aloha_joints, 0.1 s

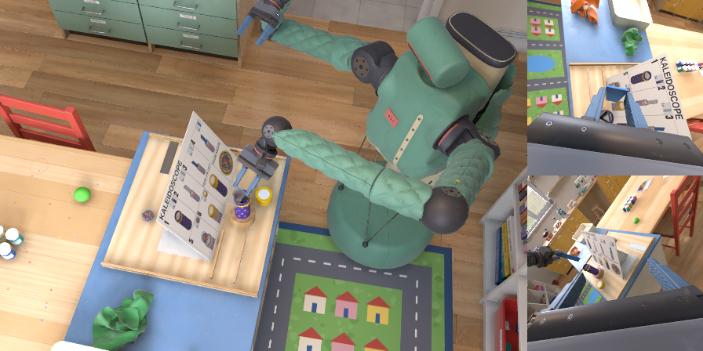R joints 14 66 50 140 -92 97 51, 445 -501 411, 86 19 -48, -1 -93 -38, 110. L joints 127 19 -109 105 -100 77 -69, 778 -77 335, 66 10 -75, 35 -92 19, 34. Torso joints 480. Base. Camera 1204 563 1744, -31 -39 -87, -80 60 2
[2.219, 0.333, -1.894, 1.828, -1.737, 1.344, -1.200, 0.31, 0.237, 1.146, 0.868, 2.449, -1.597, 1.689, 0.893, 1.00, 0.480, 0.000, 0.000, 0.000]

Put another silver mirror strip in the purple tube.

[2.234, 0.226, -1.890, 1.787, -1.672, 1.417, -1.347, 0.25, 0.238, 1.148, 0.867, 2.449, -1.596, 1.688, 0.895, 1.00, 0.479, 0.000, 0.000, 0.000]
